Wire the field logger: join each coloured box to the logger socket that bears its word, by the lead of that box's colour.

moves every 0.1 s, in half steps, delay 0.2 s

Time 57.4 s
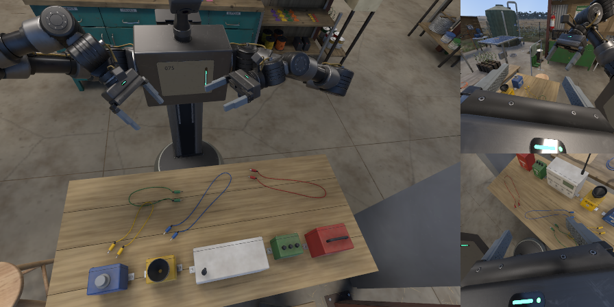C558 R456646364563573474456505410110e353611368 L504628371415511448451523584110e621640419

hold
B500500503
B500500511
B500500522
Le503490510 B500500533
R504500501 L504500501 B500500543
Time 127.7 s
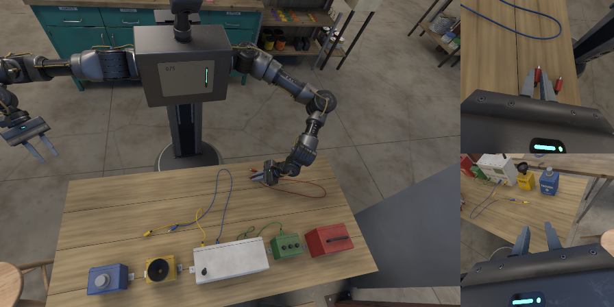C558 R372684341554564445428501430031e317670429 L558749363436577500499500600012e620669419

L462476430500440500500
L460482429498440499500
L460488429498442499500
L460492429499442502500
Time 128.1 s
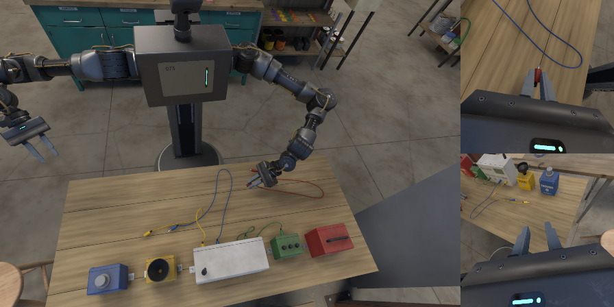C558 R372684341554564445428501430031e317670429 L550743349441577474459500591012e619672419

L460496429500442500500
L461500427500440500500
L463502429498440499500
L466506428498442499500
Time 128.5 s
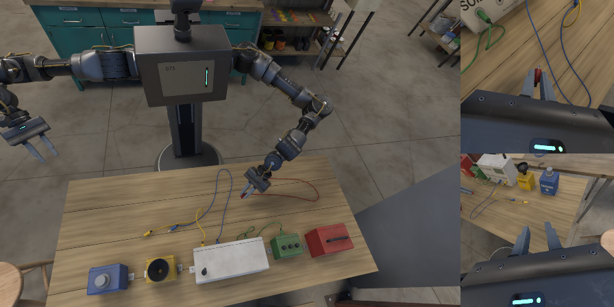C558 R372684341554564445428501430031e317670429 L542742334457577452425500566012e613676410

L467508426500442500500e427508420
L471512424501442498500e417508417
L475514422500442497500
L480514429500446497500
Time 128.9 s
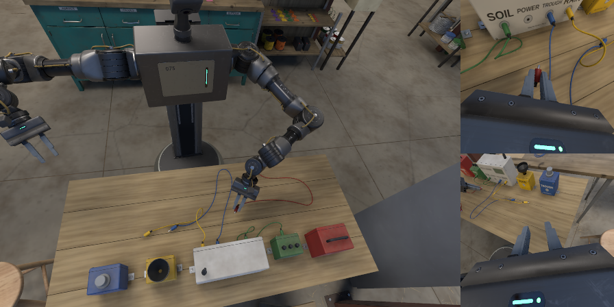C558 R372684341554564445428500430031e317670429 L535743319480576438404499530012e599679395

L488514439500452500500
L495514452500462500500
L499512464501472498500
L502510474501482498500
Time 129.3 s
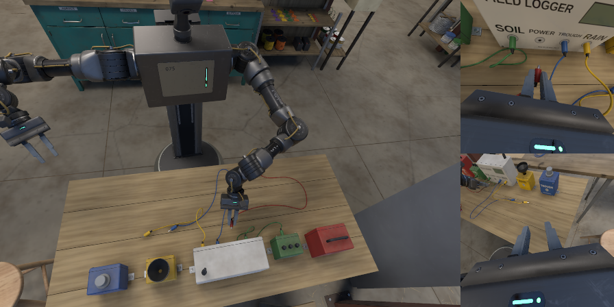C558 R372684341554564445428501430031e317670429 L531746305504576436400499493012e581682383

L503508480
L503504490
hold
hold
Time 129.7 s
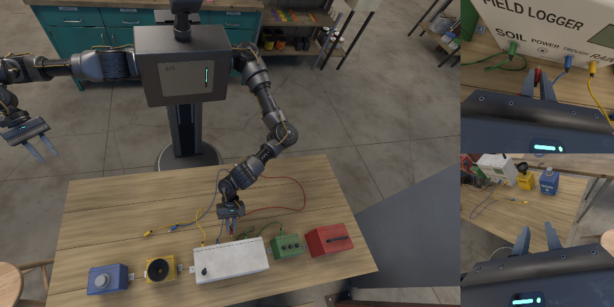C558 R372684341554564445428501430031e317670429 L532748300511577437402500482012e575683380

hold
L502500484
L502500470500498500500
L504500468
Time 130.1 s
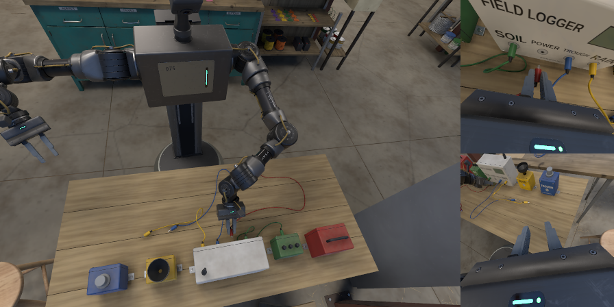C558 R372684341554564445428501430031e317670429 L532748299511577437402500482012e575682380

L503500472
L505498479
L502498487
L503498490
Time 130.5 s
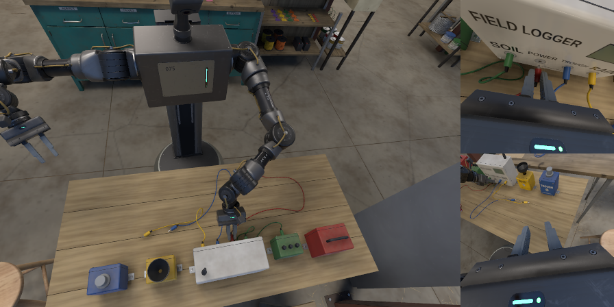C558 R372684341554564445428501430031e317670429 L533748293512577437402500482012e571681378

L504500488
L503500485
L505500484
L506500482497500500500
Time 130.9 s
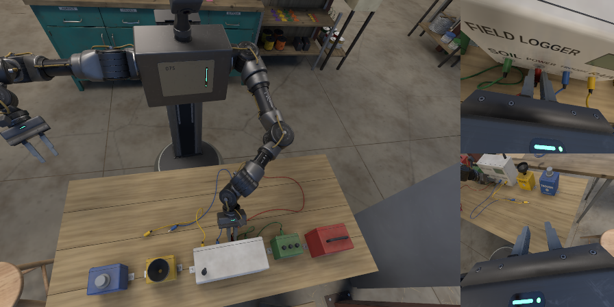C558 R372684341554564445428501430031e317670429 L533748291512577437402500482012e570681377

L505500479
L508500476
R501502496 L506500472
hold
